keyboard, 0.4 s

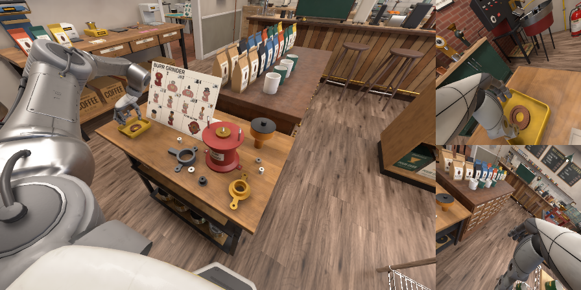R 500 102 76, 0 100 0, 42 0 91, 104, tips 9 -10 133, 25 112 135, 7 113 135, -11 113 131. L -441 484 656, 0 100 0, 89 0 45, 59, tips 12 -13 134, 26 -88 135, 7 -88 135, -11 -45 65. Base. Head 25 45. Camera 546, 0 71 70, 100 0 0

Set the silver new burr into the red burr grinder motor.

L> d1 r108 x1 ring 0 1 3
